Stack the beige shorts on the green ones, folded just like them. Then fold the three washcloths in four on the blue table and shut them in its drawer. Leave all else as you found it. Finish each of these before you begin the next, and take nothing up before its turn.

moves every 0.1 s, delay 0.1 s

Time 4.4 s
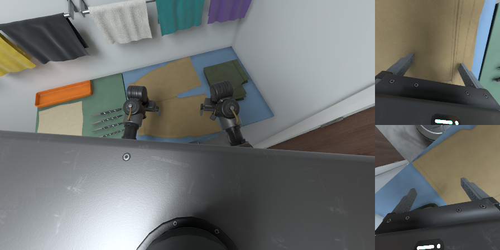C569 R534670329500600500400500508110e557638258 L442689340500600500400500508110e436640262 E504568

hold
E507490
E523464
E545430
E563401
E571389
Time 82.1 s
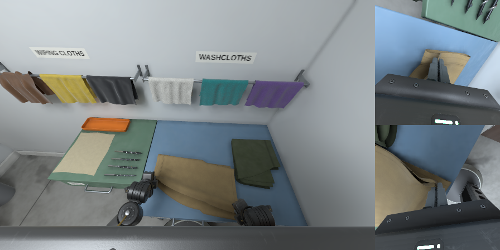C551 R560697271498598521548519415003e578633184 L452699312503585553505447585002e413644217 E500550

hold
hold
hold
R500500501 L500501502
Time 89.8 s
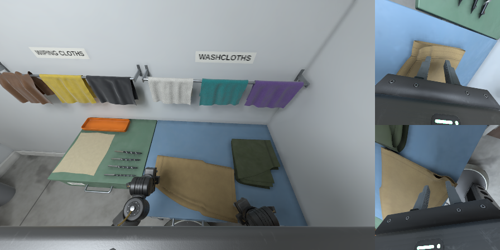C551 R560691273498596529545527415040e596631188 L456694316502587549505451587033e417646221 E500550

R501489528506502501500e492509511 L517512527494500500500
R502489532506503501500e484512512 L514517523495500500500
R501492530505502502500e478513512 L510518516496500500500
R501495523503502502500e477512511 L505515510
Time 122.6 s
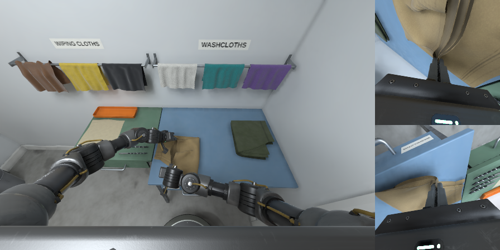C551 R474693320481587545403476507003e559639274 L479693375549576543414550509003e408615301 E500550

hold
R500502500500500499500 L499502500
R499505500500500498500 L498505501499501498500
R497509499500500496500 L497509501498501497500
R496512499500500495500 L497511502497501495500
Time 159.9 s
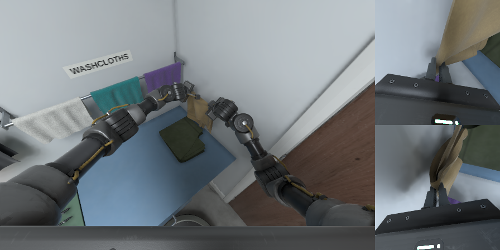C551 R532634388489564576432551447007e578629288 L506632423533555577452580463009e441591320 E500550

R492511491499500502500 L490512492
R491511491498500502500 L490512492499500501500
R491511491 L490512492499500501500
R491511492499501502500 L490512492499500501500
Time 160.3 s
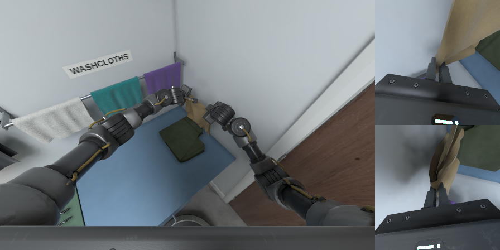C551 R529639385487565575431548446007e578631286 L502637420532556576451579463009e437595319 E500550

R492511492499501502500 L491512492499500501500
R492511492 L491512492499500501500
R491511491499500501500 L491512492
R491511492499500501500 L490512492499500501500
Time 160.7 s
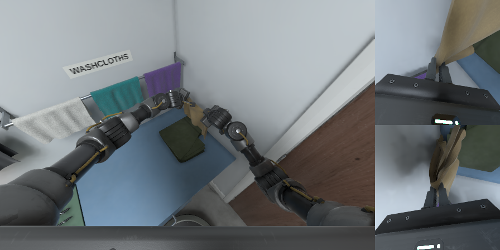C551 R526643382487566574430546446007e578632284 L499641417532557576450578461009e433598317 E500550

R491511492 L490511492
R492511492499500502500 L491511493499500501500
R493509493 L492510494
R495507494499500501500 L495506495500500501500
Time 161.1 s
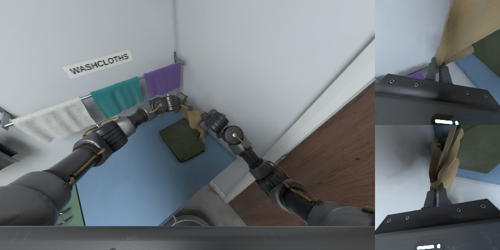C551 R523647380485566573429545446007e579632283 L496646414531559575450577460009e430601315 E500550

L497503497
R499500498 Le497498501
R500499499 L499500500
hold
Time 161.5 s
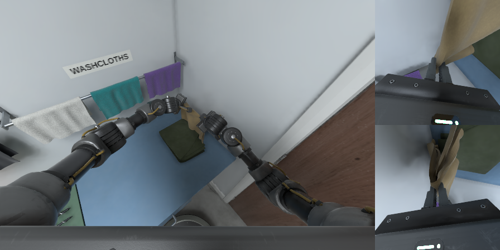C551 R521648379485567573429544445007e579633282 L495647413530559575449576461009e428602314 E500550

hold
hold
hold
hold
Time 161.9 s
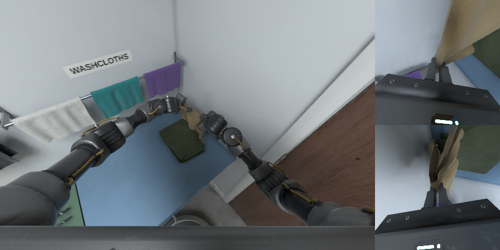C551 R521648379485567573429544445007e579633282 L494647413530559575449576461009e428602315 E500550

hold
hold
hold
hold
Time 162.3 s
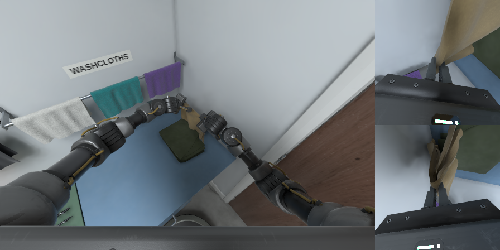C551 R521648379485567573429544445007e579633282 L494647413530559575449576461009e428602315 E500550

hold
hold
hold
R498502497 L497502498
R495506495499500501500 L495506496
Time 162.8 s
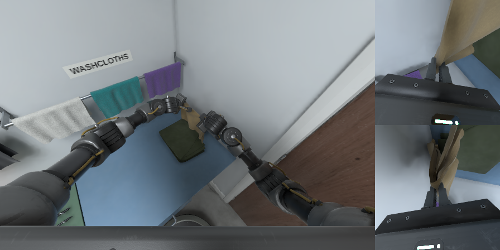C551 R521648379485567573429544445007e579633282 L494647413530559575449576461009e428602315 E500550

R491510492 L491511493
R488513490498500502500 L488515491499500501500
R487515488499500502500 L486517489
R487516488499500502500 L486517489
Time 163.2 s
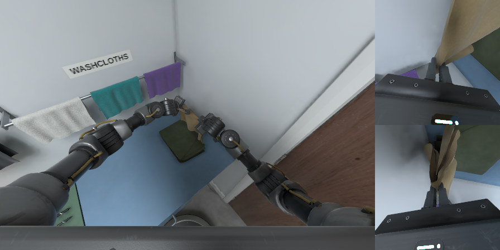C551 R519652377484567572428542445007e579633282 L492651411530559575449576460009e425604313 E500550

R488517488498500502500 L487517489500500501500
R487516488498500502500 L486517489
R486516488498500502500 L486517489499500501500
R486516488498500502500 L485517489499500501500
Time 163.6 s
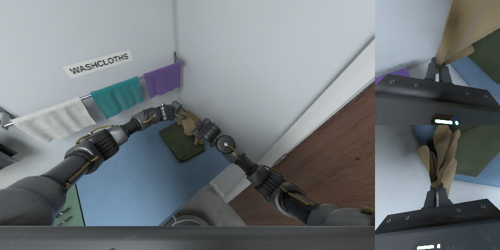C551 R514658373482568571427539444007e578634280 L487657407529560574448575460009e420608310 E500550

R486516488498500502500 L486516489499500502500e488505494
R486516487498500502500 L486516489499500502500e487504494
R486516487498500502500 L486516489
R486516487498500502500 L485517488498500501500
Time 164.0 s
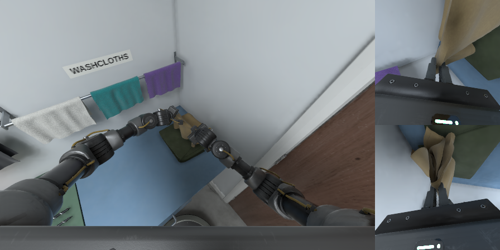C551 R509663369481569569426536443007e576635279 L482663403528562573446573459009e416610307 E500550

R486516487498500502500 L486516488498500502500
R486517487498500502500 L485517489
R486517487497500502500 L485517489499500502500
R486517488497500502500 L486516489499500502500
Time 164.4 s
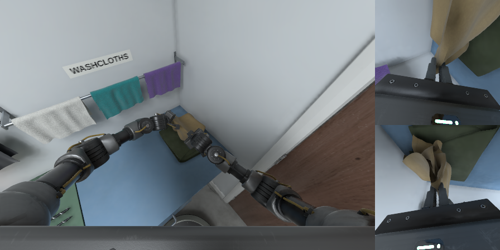C551 R503669364479571568425533443007e574637277 L476669399527564572445571457009e412612304 E500550

R486516488497500502500 L486516489499500502500
R486516488 L486517489499500502500
R486517487498500501500 L486518489499500502500e491503493
R486518487498500501500 L486517489
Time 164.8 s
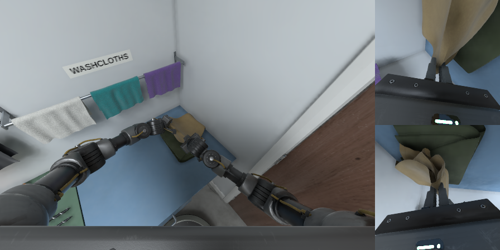C551 R498675360477572565424529442007e571638275 L471675395525566571443569456009e408615301 E500550

R486518488498500502500 L486517489498500501500
R487517488498500501500 L486517489498500501500
R489514490498501501500 L489514492499500501500
R492510492 L491511494
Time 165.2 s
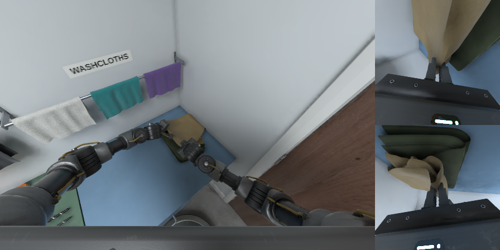C551 R493682356476573564424527441007e567639273 L466682391524567570442568455009e405616298 E500550

R496506495 L495506497500500501500
hold
hold
R500501499
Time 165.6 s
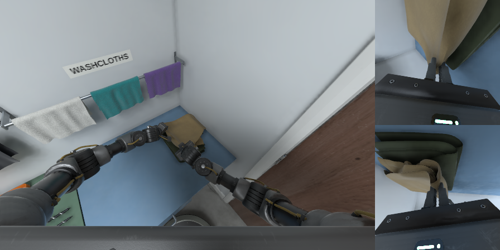C551 R491685355476574564423526441007e565639272 L464685389523568570441567454009e404617297 E500550

hold
hold
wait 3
R498502497 L498501498
R496504495499500499500 L496503497
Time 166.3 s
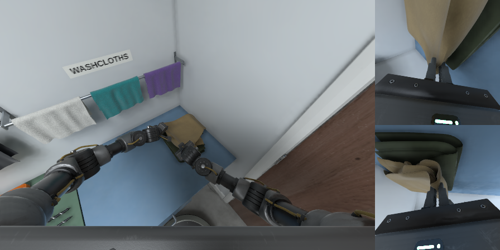C551 R491685355476574563423526441007e565639272 L464685389523568570441567454009e404617297 E500550

R493507493 L492507494500500499500
R491509492500500499500 L491509493
R489510491500500499500 L489511492500501499500
R489511490 L489511492500501499500
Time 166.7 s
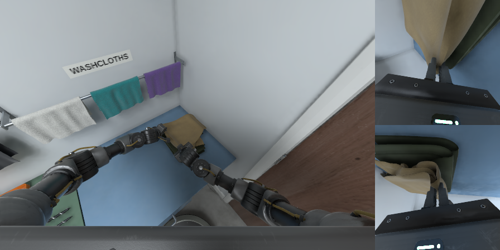C551 R489687353477574563423526441007e563639272 L461687388524568569442567454008e403618295 E500550

R490511491499500499500 L489511492500501499500
R490512491499500499500 L490511492500501498500
R490511491 L491512492
R491512491499500499500 L491512492e495502495
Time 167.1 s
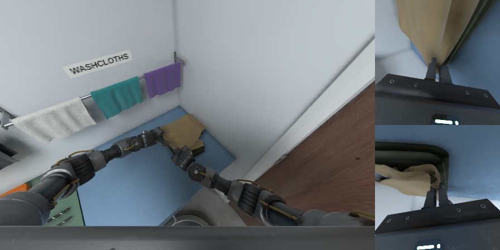C551 R485691350478575563424527441007e560640272 L458691385526567569442568455008e400620292 E500550

R493510492 L493510494500501499500
R495509494 L495508495
R497506495499500500500 L497506497500500499500
hold
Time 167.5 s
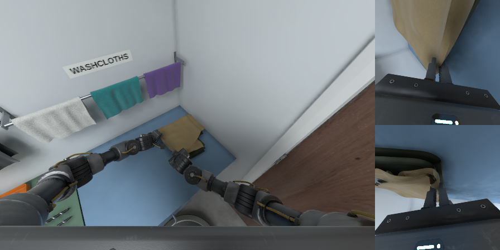C551 R482695348479575563424528441008e557640271 L455695383528567569443569456009e399620291 E500550

hold
hold
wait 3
L499500500498500501506
R499502498498500501509 L499499500497501503510
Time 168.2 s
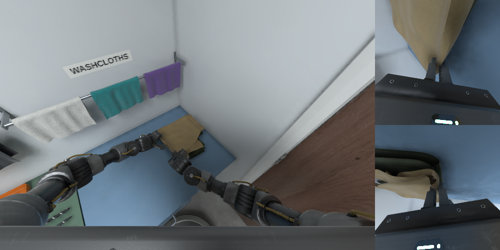C551 R482695348479575563424528441008e556640271 L455696382528567569443570456009e399621290 E500550

R499501498 L498498500495500505508
R499500498497500502521 L499497499495500507510
R499497499497500502500 L500496499494500508500
R499496499497500502512 L500496499494500508523
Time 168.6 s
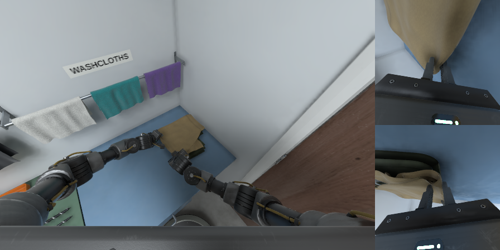C551 R482695347479576562424526441029e557640271 L454695382524571566440564452018e399619292 E500550

R499495499498500502500 L500495499494500508500
R500495500498500502511 L499495499495500509511
R500495500498500502500 L500495499495500509500
R499495500497500501512 L500495500495500508512
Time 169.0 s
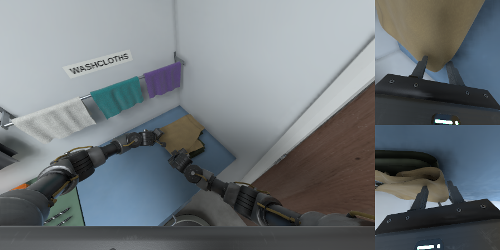C551 R481694347477577559423522440052e557640270 L454694381516578560433553448052e400617295 E500550

R499494499497501501500 L500495500494499508500
R499494499497501501505 L499495500494499508506
R500495499 L499495499495500507500e509492511
R500497500498500501500 L500496500496500504500
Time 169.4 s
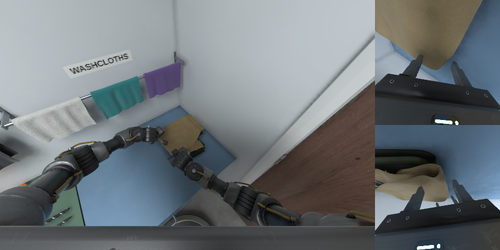C551 R481692347476579556422519440070e556640269 L454692381507583555428542444070e404615299 E500550

R500498500
L500499500499500501500
hold
hold
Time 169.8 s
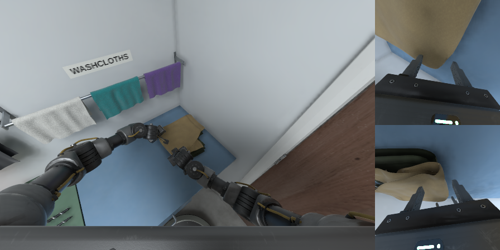C551 R481691347475580555422517440070e556641269 L453691381503585552427538443070e406613301 E500550

hold
hold
R500501502501500498506 L501501502498500502506
R499501505502500496515 L502502504497499505515
R498504509503500495500 L503504506495500507500
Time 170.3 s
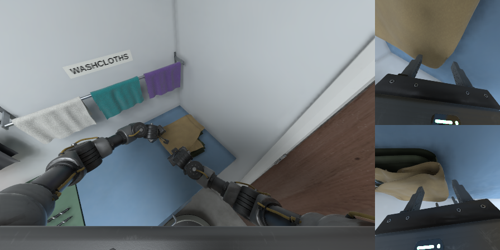C551 R481691347476580556422519440070e556640269 L454691382502586551426536443080e406613302 E500550

R499507511503500494500 L503507506494500507500
R499511508 L502510505495500505500
R499513503 L501512502
R500512500 L500512499
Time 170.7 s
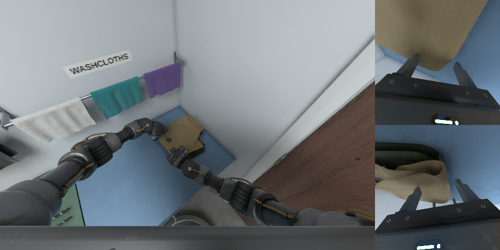C551 R480694350481579558424525441085e553638273 L454694384495589545424526441085e415611306 E500550

R500509499 L500509499
hold
R500502500
hold
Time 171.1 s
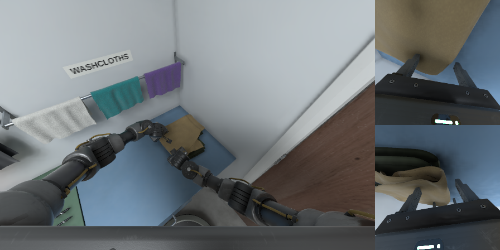C551 R481697350481579558424525441085e552638273 L454697384495589545424526441085e418612306 E500550

L500501499
hold
R500501500 L500501499
R500503500 L500502500
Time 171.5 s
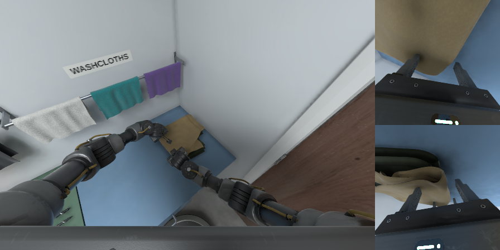C551 R480697350481579558424525441085e552638273 L454698384495589545424526441085e418613306 E500550

R500504500 L500503500
R500503500
hold
hold
